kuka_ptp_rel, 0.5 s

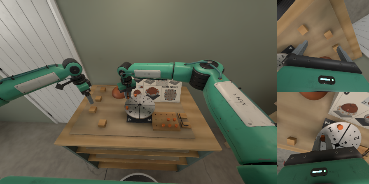R joints 97 3 -101 77 -81 81 44, 603 94 146, 0 1 -100, 48 -88 0, 17. L joints 90 62 -85 109 91 -95 2, 546 342 186, -1 0 -100, 70 71 0, 104. Torso joints 656. Base. Camera 140 5 604, 75 3 -66, 3 -100 0

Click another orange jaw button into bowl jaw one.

R: PTP_REL {A1 -1.86, A2 -0.40, A3 -1.12, A4 -0.52, A5 -1.41, A6 -1.60, A7 0.02}
R: GRIP(0.0)
